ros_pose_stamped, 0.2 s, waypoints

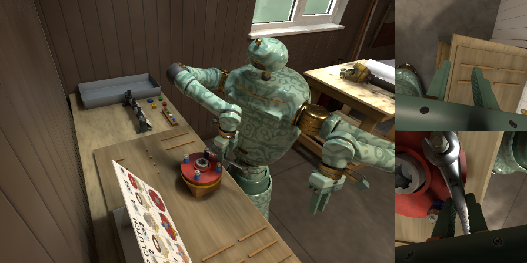R 380 29 159, 3 0 -100, -100 -7 -3, 18. L 399 413 220, 31 15 -94, 91 -35 24, 32. Base. Camera 988 414 832, -60 -52 -61, -69 72 5
right_pose: {position: {x: 0.3803, y: 0.0288, z: 0.1595}, orientation: {x: -0.733, y: 0.681, z: -0.011, w: 0.010}}
right_gripper: {position: 0.0177}
left_pose: {position: {x: 0.3992, y: 0.4129, z: 0.2203}, orientation: {x: 0.803, y: 0.570, z: 0.171, w: 0.026}}
left_gripper: {position: 0.0319}
base: {forward: 0.0000, left: 0.0000, turn_left: 0.000}

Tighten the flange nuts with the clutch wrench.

right_pose: {position: {x: 0.3776, y: 0.0279, z: 0.1601}, orientation: {x: -0.747, y: 0.665, z: -0.013, w: 0.013}}
right_gripper: {position: 0.0070}
left_pose: {position: {x: 0.3998, y: 0.4126, z: 0.2205}, orientation: {x: 0.803, y: 0.571, z: 0.171, w: 0.029}}
base: {forward: 0.0000, left: 0.0002, turn_left: 0.000}
